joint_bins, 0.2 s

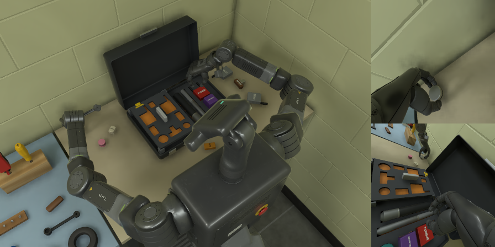R joints 52 58 -44 95 82 -67 -19, 505 -288 152, 0 0 -100, 70 71 0, 20, tips 15 29 124, 23 65 125, 6 64 125, -10 40 66, -21 39 59. L joints 64 19 -60 43 43 -50 25, 694 215 25, 0 0 -100, -100 0 0, 38, tips 15 -20 124, 24 -73 125, 6 -73 125, -10 -40 66, -21 -39 59. Torso joints 353. Base. Camera -258 328 1268, 46 -33 -82, -59 -81 0

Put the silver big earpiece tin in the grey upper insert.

128 128 128 128 128 128 128 53 128 128 128 128 128 128 128 128 128 128 128 128 128 128 128 128 128 128 128 128 128 128 83 128 128 128 128 129 128 128 130 128 128 128 128 128 128 128 128 128 128 128
